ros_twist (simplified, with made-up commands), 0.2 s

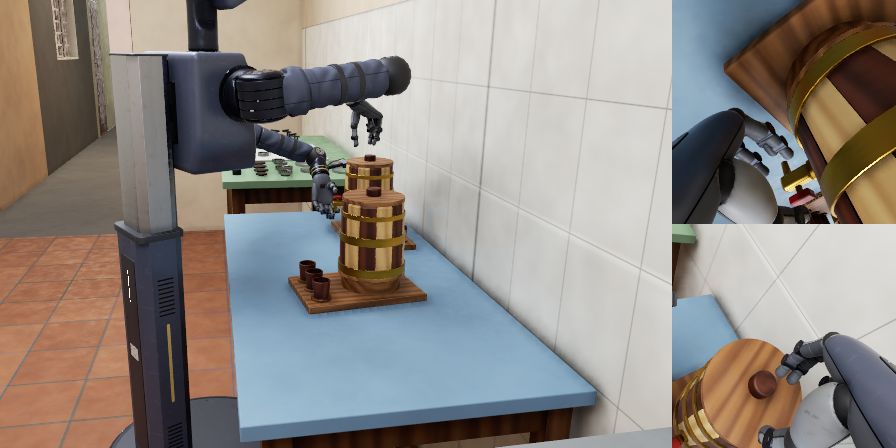R 595 25 304, 1 0 -100, 100 2 1, 51, tips 15 14 125, 23 79 125, 6 80 126, -10 40 66, -22 39 59. L 541 93 107, -39 -92 -4, -2 -3 100, 55, tips 14 -11 124, 21 -73 127, 4 -88 126, -13 -68 121, -29 -75 110. Base. Camera -648 -1336 559, 62 74 -27, 77 -64 2

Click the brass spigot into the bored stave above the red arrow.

right_twist: {linear: {x: 0.016, y: -0.066, z: 0.121}, angular: {x: 0.00, y: 0.00, z: 0.00}}
right_gripper: {position: 0.050}
right_thumb: {thumb_x: 0.000, thumb_y: 0.000, thumb_z: 0.000}
right_index: {index_x: 0.000, index_y: 0.000, index_z: 0.000}
right_middle: {middle_x: 0.000, middle_y: 0.000, middle_z: 0.000}
right_ring: {ring_x: 0.000, ring_y: 0.000, ring_z: 0.000}
right_little: {little_x: 0.000, little_y: 0.000, little_z: 0.000}
left_twist: {linear: {x: -0.010, y: 0.117, z: -0.014}, angular: {x: 0.00, y: 0.00, z: 0.00}}
left_gripper: {position: 0.062}
left_thumb: {thumb_x: 0.003, thumb_y: -0.016, thumb_z: 0.000}
left_index: {index_x: 0.000, index_y: -0.011, index_z: -0.003}
left_middle: {middle_x: 0.000, middle_y: 0.018, middle_z: -0.004}
left_ring: {ring_x: 0.000, ring_y: -0.017, ring_z: 0.001}
left_little: {little_x: 0.001, little_y: -0.011, little_z: -0.003}
cmd_vel: {linear: {x: 0.000, y: 0.000}, angular: {z: 0.00}}
